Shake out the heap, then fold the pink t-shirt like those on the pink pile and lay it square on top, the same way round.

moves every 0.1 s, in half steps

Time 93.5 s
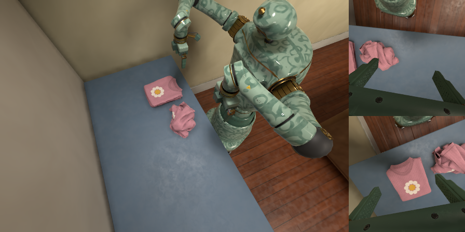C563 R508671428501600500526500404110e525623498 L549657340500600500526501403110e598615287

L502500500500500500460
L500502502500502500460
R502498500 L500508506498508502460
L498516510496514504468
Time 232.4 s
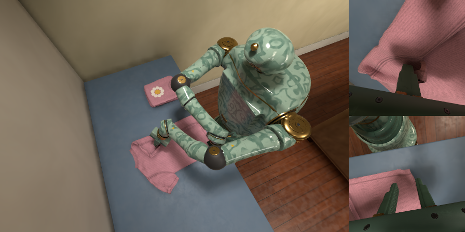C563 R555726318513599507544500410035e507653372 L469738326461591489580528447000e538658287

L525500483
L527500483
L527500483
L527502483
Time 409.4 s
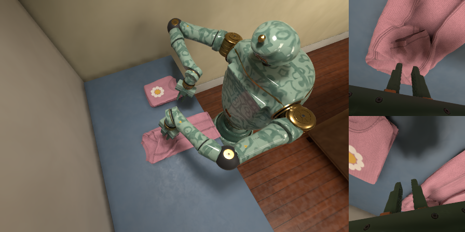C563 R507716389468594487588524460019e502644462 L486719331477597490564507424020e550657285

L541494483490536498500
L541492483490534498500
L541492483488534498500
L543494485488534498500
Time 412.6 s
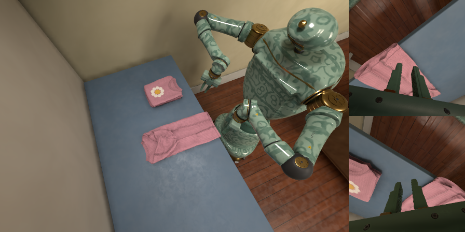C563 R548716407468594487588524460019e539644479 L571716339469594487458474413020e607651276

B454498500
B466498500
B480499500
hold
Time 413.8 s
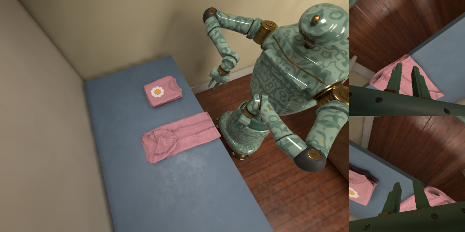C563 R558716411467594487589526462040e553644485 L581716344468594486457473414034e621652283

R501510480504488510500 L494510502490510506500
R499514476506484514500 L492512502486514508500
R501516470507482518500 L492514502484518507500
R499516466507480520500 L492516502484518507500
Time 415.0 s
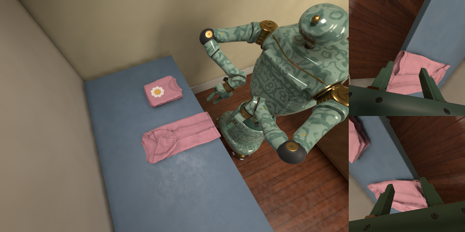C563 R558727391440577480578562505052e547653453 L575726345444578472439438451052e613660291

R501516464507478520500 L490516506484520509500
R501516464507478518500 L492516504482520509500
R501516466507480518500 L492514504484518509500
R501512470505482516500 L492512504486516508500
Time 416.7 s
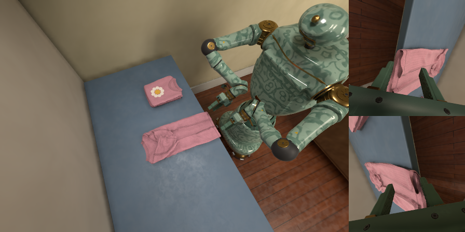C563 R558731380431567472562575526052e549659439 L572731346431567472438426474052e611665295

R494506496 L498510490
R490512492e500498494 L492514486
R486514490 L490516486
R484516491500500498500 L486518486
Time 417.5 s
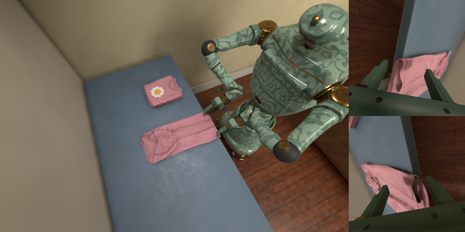C563 R551738377432567472562574526074e549661438 L566738341431567472438426475074e612666294

R486512496e502514508 L486512496
Re500514510
hold
R500500500
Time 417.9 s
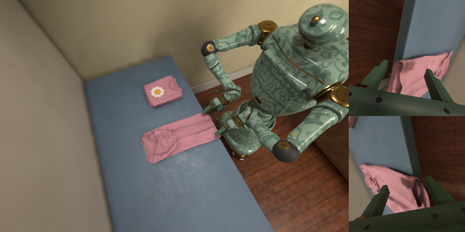C563 R550739377432567472562574526074e549663440 L565739341431567472438426475074e612666294

hold
R500500500500500500486 L500500500500500500486
hold
R502498500
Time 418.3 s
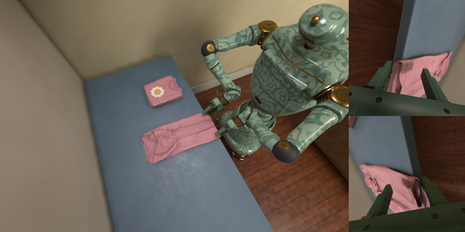C563 R550739376432567472562574526060e549663440 L565739341431567472438426475060e612666294

hold
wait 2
R500500500500500500486 L502498500500500500486
hold
hold
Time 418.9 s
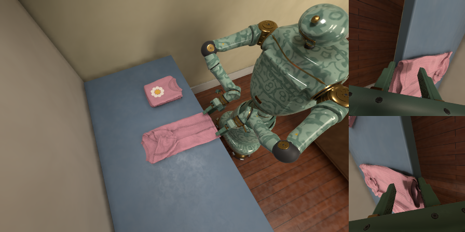C563 R550739376432567472562574526046e549663440 L565739341431567472438426475046e612666294

hold
R500498502500500502486 L500500502500500500486
hold
hold
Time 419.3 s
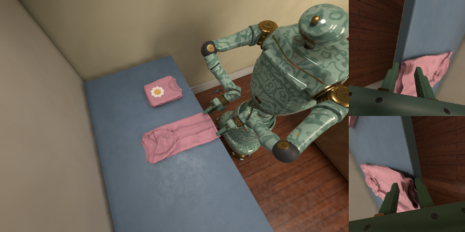C563 R550739377431567472562574526032e549663440 L565739341431567472438426474032e612666294

R502500500
R502500500500500500488 L502498500500500500488
hold
hold
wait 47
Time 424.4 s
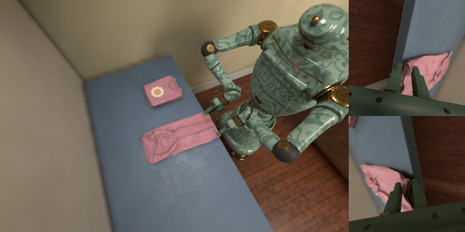C563 R550739377431567472562574526020e549663440 L565739341431567472438426474020e612666294

R500498500500500500492 L500500500500500500492
hold
hold
R502500500500500500497
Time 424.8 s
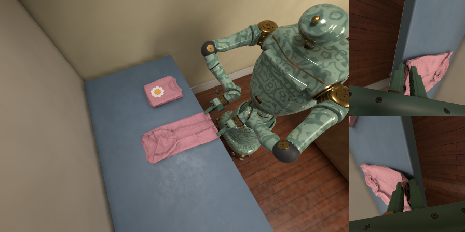C563 R550739377431567472562574526012e549663440 L565739341431567472438426474012e612666294

hold
R502498500500500500503
R500498500500500500495 L500498500500500500494
R500498500500500500494 L500498500500500500494
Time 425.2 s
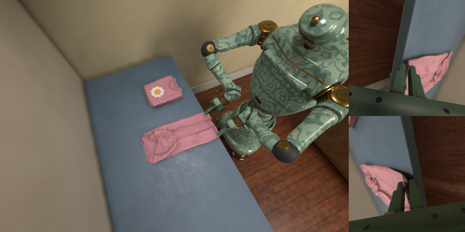C563 R550739376431567472562574526005e549663440 L565739341431567472438426474005e612666294

hold
hold
hold
R500500500500500500490
hold
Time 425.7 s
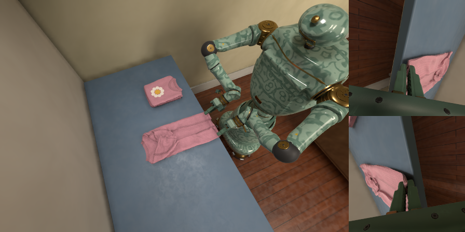C563 R550739376431567472562574526005e549663440 L565739341431567472438426474005e612666294

hold
hold
R502498502
hold
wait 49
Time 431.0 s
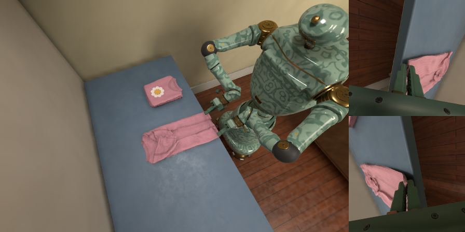C563 R550739377431567472562574526005e549663440 L565739341431567472438426474005e612666294

R506498504500500494500 L506496504500500494500
R514494508502500488500 L514492508502500490500e496482502
R522490513507500482500 L520488515507500484500e494474500
R527488517509500478500 L525486519509498478500
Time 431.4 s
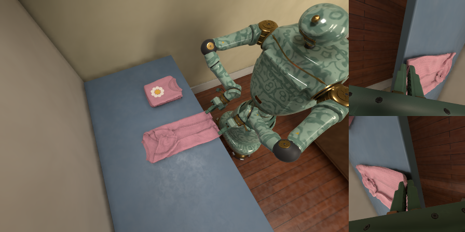C563 R552738378436572473567569527005e548660441 L567738343436572474433431473005e611663294

R531486521511500474500 L529484521511498472500
R535482523511500470500 L535482523511500470500
R541482525513500468500 L539480523513500470500
R539480525513500468500 L539480523513500470500
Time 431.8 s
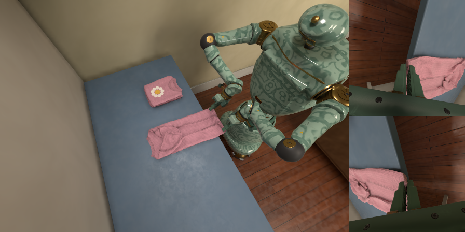C563 R559735383452585479579552532005e547654446 L574734347452585480421448468005e611657293

R525474517511500474500 L527474517511500472500
R512464506509500478500 L512466508509500478500
R498454500509500482500 L496454500507500482500
R488446494507500484500 L488446496507500484500
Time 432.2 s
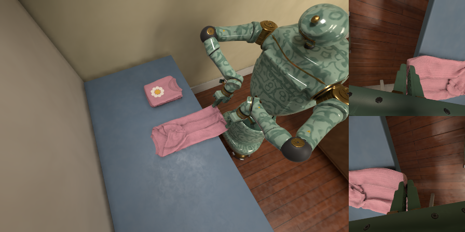C563 R562728385466593486586537535004e547646449 L577728349466593486414463465005e612650291

R482444491504500486500 L482444493504500486500
R478444491504500488500 L478446491504498488500
R474450491504500490500 L474450489504498490500
R472456489504500492500 L470456487504500492500
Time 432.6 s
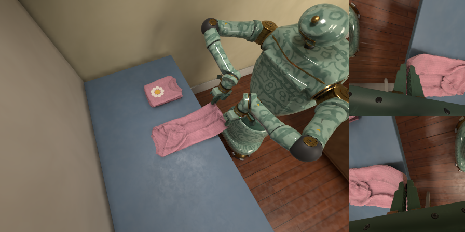C563 R558717383475596489589528537004e547638453 L573716348474596489411472463005e614642290

R466462487502500494500 L466462485
R460462485502500496500 L460462485500500496500
R456466485502500496500 L457466483500500496500
R455468482502500496500 L455468482502500496500
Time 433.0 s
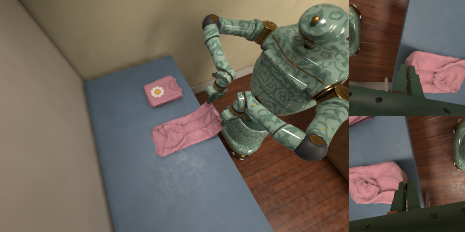C563 R550709380478597490590524537004e548634453 L565709344478597490410476463005e615638290

R453470480 L455472480502500496500
R453472480500500496500 L455474480502500496500
R455478482 L455478480
R455482482502500496500 L453480480500500498500
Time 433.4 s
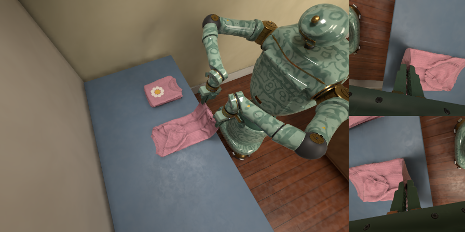C563 R540704376481598491590521537004e548634452 L555703340481598492410479463005e613637291

R453482480 L453482480500500498500
R451482480 L453484480500500498500
R451484480500500498500 L453486478500500498500
R453486480 L451486480500500498500
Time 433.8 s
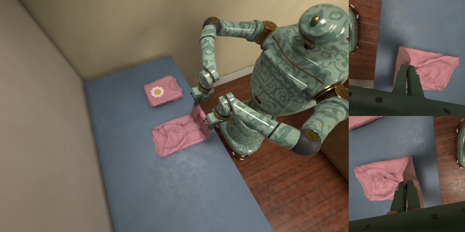C563 R529701371483598492591519538004e548635447 L545700336483598492409481463005e610638295

R453490482 L453488480
R456492485500500500500 L459492483500500500500
R466494487 L468496485502500500500
R478496489 L476496489
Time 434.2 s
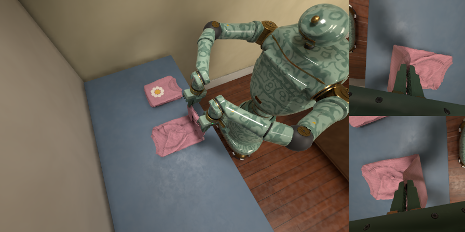C563 R520699368484598492591518538004e549637442 L536699332484598493409483463005e607639299

R488498496500500500500 L488496496
L496498500
hold
R502498500
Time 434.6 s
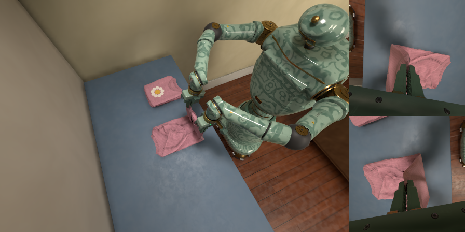C563 R519699367484598492591518538004e549637441 L534698332484598493409482463005e606640300

hold
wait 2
R504498502 L504498502
R506498502 L506498502 B502500500
R508498504 L508498502 B503500500
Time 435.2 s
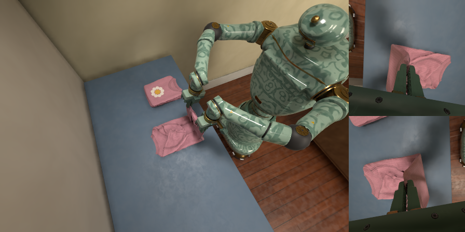C563 R519699367484598492591518538004e548637441 L534698332483598493409482463005e606640299

R508500502 L508500502 B504500500
R510500504 L510500504 B505500500
R514498504e502488504 L512498506 B506500500
R516500507502500498500 L514498504500500498500 B507500500
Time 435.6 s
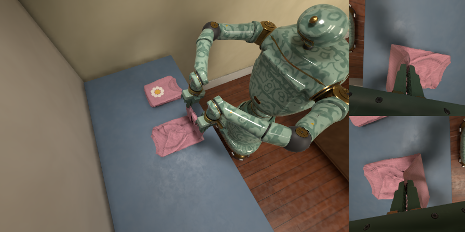C563 R519699367484598492591518538004e547636441 L534699332483598493409482463005e605639298

R516498507 L518498507 B508500500
R518500509 L518498507 B509500500
R520500509 L518498509 B510500500
R522498509 L522498509 B511500500
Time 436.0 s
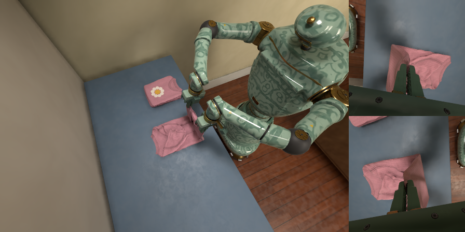C563 R519699367484599493591517538004e543635442 L534698332484598493409483463005e603638295

R522498509 L524500511 B512500500
R524498509 L524500509 B513500500
R526500511 L526500511 B513500500
R528500511 L528498511 B514500500
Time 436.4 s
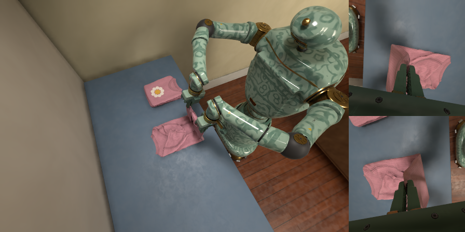C563 R519699367484599493591517538004e538633442 L534699332484598493409483463005e600637291

R530498511 L530498513 B515500500
R530498511 L528498511 B515500500
R530500513 L528500513 B515500500
R532500515 L532498513 B516500500
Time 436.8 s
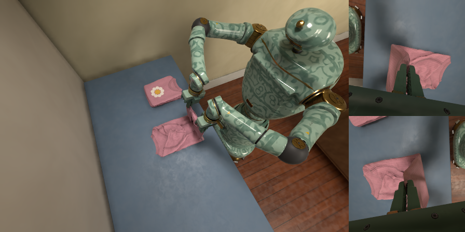C563 R519699367484599493591517538004e533632443 L534698332484598493409483463005e596636287

R532500513 L534498513 B517500500
R532500513 L532500513 B518500500
R534498513 L532500515 B518500500
R534498515 L534498515 B517500500
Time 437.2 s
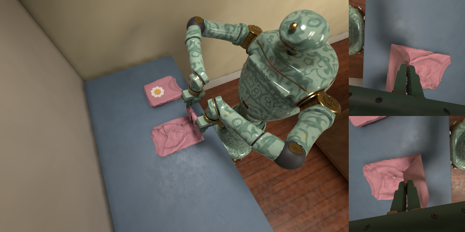C563 R519699367484599493591517537004e526630442 L534699332484599493409483463005e591634282

R536498515 L536498515 B517500500
R536500513 L536500513 B518500500
R534500513 L534500513500500500500 B519500500
R534500513 L534498513 B519500500
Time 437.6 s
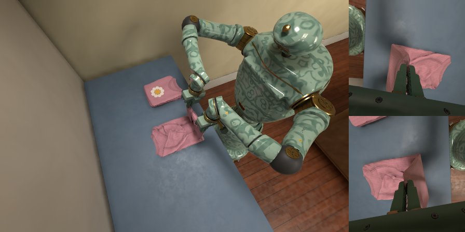C563 R519699367484599493591517538004e520628442 L534699332484598493409483463005e586632278

R536498513 L534498515 B518500500
R536498513 L536498515 B517500500
R534498513 L534498515 B517500500
R534500515 L534500513 B518500500
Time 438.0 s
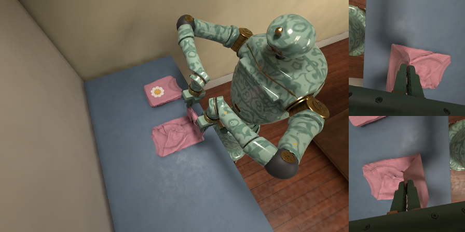C563 R519699367484599493591517537004e514627440 L535698332484598493409482463005e581631275

R532500515 L532500513 B518500500
R532500513 L532500513 B517500500
R532500513 L532498513 B516500500
R534498513500500500500 L532498513 B516500500
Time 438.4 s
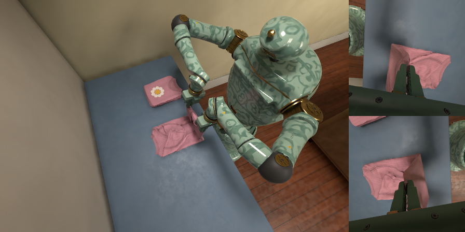C563 R519699367484599493591517538004e508625438 L534698332484598493409483463005e575629272

R530498511 L530498513 B515500500
R528500511 L528500513 B515500500
R528500511 L528500511 B514500500
R526500511 L526500511 B513500500
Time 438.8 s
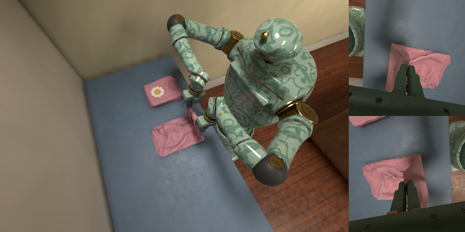C563 R519699367484599493591517537004e502623436 L534698332484598493409483463005e569627270

R524498509 L524498511 B513500500
R524498509 L522498509 B512500500
R522500509 L522498509 B511500500
R522500509 L520500509 B510500500
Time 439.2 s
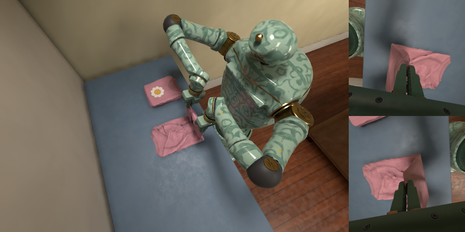C563 R519699367484599493591517537004e498622434 L534698332484598493409483463005e565626269

R518498507 L518498509 B509500500
R516500507 L516500507 B509500500
R514500506 L516500507 B508500500
R512500504 L512500504 B506500500
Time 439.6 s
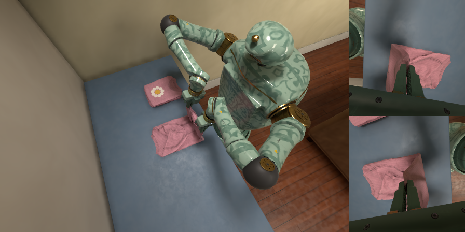C563 R519699367484599493591517537004e495621432 L534699332484599493409483463005e561625268

R512498504 L512498504 B505500500
R510498504 L510498504 B504500500
R506498502 L506498502 B503500500
R504500502 L504500502 B502500500
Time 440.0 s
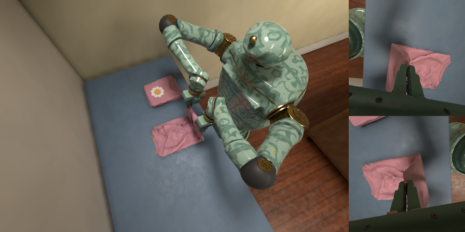C563 R519699367484599493591517537004e494620431 L534698332484599493409483463005e559624268

L504498502
R504500502
hold
R502498500
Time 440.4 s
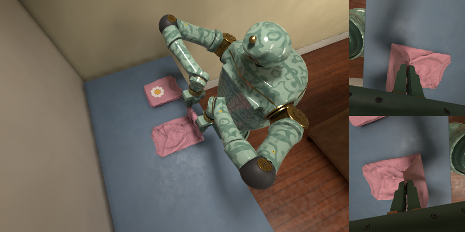C563 R519699367484599493591517537004e494620430 L534698332484599493409483463005e559624268

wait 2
R500500500 L500500500
R492500498 L494500498
R484500495 L484502493
R474502491500500498500 L474504489500500498500
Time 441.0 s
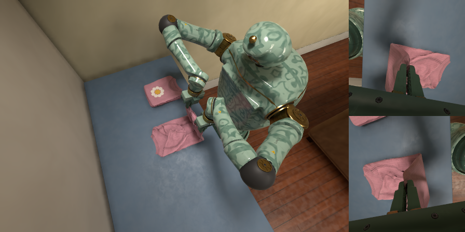C563 R518699367485599493591517538004e494621431 L533699331484599493409483463005e559625267

R466504487 L466504487
R458508485502500498500 L458508485502500498500
R454510484502500498500 L454510484502500498500
R454512484 L455512482502500498500
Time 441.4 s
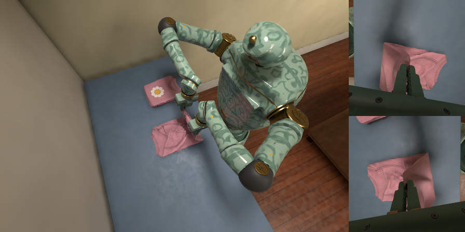C563 R510701364486599494591515538004e492624432 L524700328486599494409485462005e559628266

R454512484500500498500 L456512485500500498500
R456512487500500498500 L456514485500500498500
R456514487500500498500 L456516485502500498500
R458516487502500498500 L458518485502500498500
